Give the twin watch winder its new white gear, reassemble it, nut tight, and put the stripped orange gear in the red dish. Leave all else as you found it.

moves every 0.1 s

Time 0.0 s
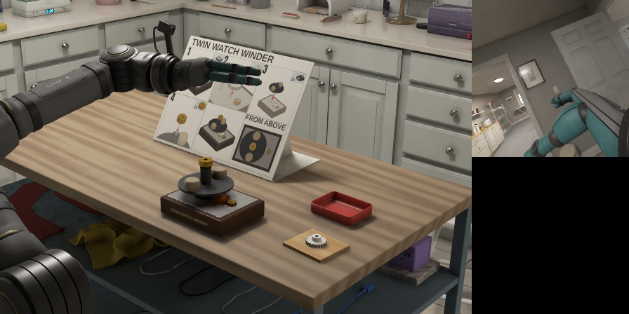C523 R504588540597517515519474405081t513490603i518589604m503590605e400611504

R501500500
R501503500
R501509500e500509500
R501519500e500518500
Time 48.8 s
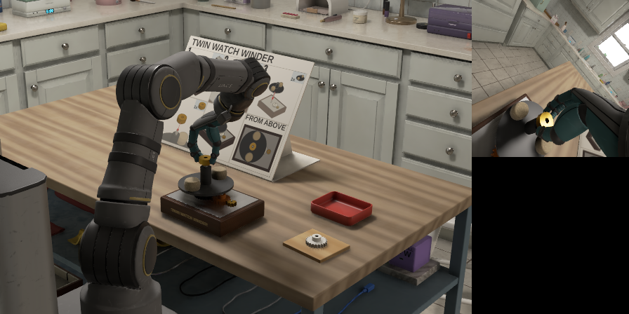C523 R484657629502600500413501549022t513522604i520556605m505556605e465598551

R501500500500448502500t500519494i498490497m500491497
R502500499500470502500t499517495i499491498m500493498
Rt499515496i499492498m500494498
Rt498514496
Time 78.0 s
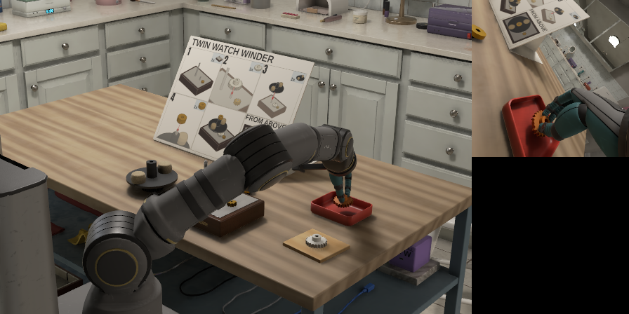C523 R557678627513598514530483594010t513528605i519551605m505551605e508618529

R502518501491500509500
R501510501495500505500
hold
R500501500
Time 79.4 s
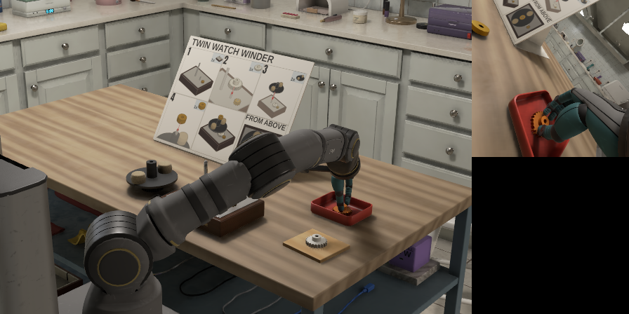C523 R557683627505600505531493595021t512523605i520556606m505556605e510623533

hold
Rt501499500m501500500
hold
R500499499i501500500
R500492499
R499481497
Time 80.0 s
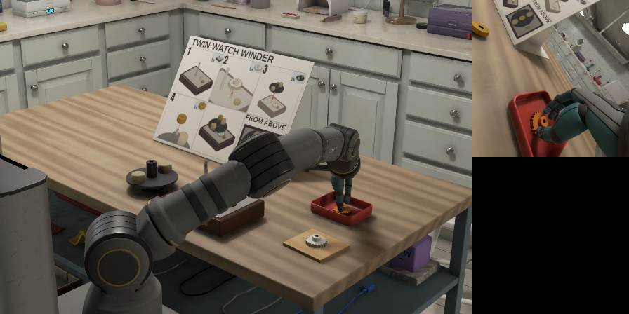C523 R557682627505600505531494595023t513521605i520557606m506557605e510623533

R496474491504500496500
R490477480510500489500
R484483468515500485500
R478490457515501484500
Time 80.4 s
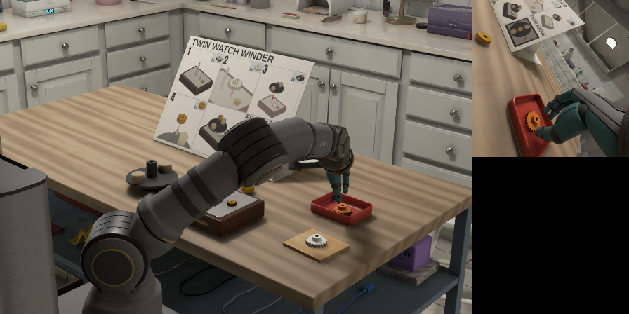C523 R555674620517597517529478593023t513521605i520557606m506557605e506614523

R475493451511501488500
R473495447
R475495449497501502500
R479495454489501512500
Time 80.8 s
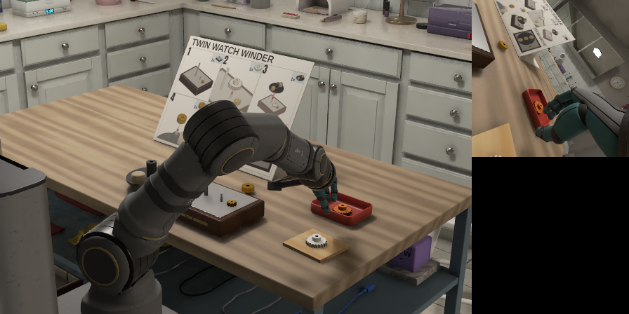C523 R546672603524595521529472591023t513521605i520557606m506557605e494602508

R483495461484502518500e494503474
R486497468482501522500e501505486
R489501476484501519500e503504495
R493507486
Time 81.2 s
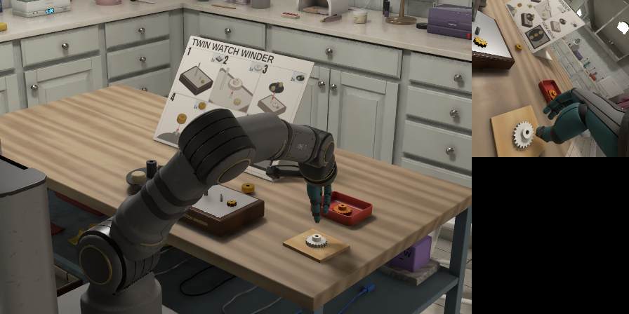C523 R541672591503600503534497594023t513521605i520557606m506557605e493603501

R497509493
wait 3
R500500500
hold
R500502500
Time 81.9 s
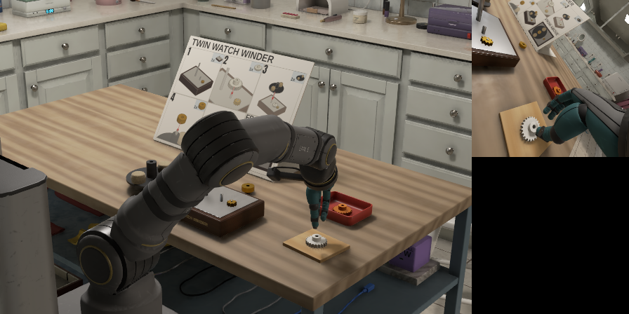C523 R540674590500600500534500594023t513521605i520557606m506557605e494604501

R500511499
R500520498
R499523498
R500520499
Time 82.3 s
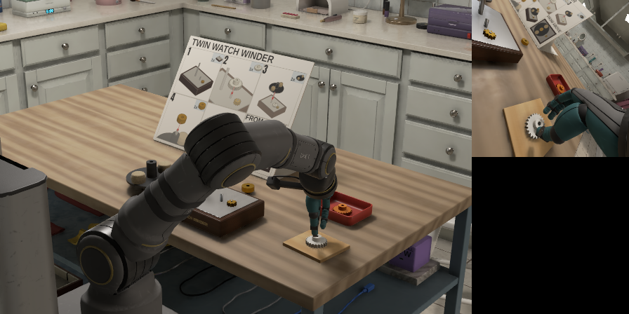C523 R540679589500600500534500594023t513521605i520557606m506557605e495605502

R499513500
hold
hold
hold
Rt500504500i500496500m500497500
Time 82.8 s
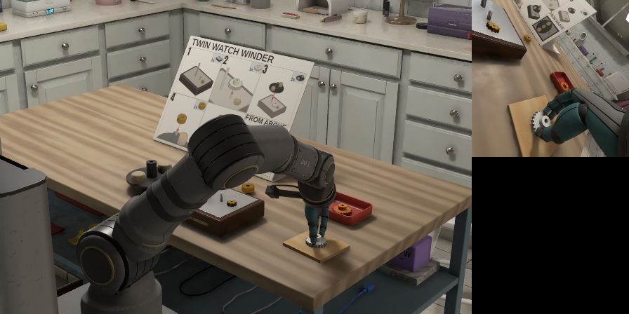C523 R540683589500600500534500594023t513521605i520557606m506557605e496605502

Rt500506500i500494500m500495500
Rt500506500i500498500m500495500
Rt500500499i500501500m500494500
Rt500502500i499500500m500499500
